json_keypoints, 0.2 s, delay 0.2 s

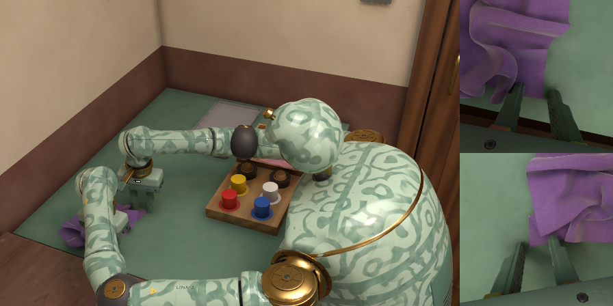R 672 15 18, 4 4 -100, 95 32 5, 30. L 661 175 15, 4 0 -100, -100 -8 -4, 30. Base. Camera -38 807 955, 39 -70 -59, -88 -47 -3
{"right": {"points": [666.7, 10.7, 138.0, 648.4, 7.0, 16.9, 695.8, 22.8, 19.5]}, "left": {"points": [656.0, 175.0, 135.2, 635.7, 172.5, 14.3, 685.7, 176.7, 16.2]}, "base": [0.0, 0.0, 0.000]}

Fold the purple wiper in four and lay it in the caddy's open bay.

{"right": {"points": [666.8, 11.0, 132.8, 648.5, 7.3, 11.6, 695.9, 23.1, 14.3]}, "left": {"points": [656.4, 175.4, 129.3, 636.0, 173.0, 8.4, 686.1, 177.1, 10.3]}, "base": [0.0, 0.1, 0.000]}
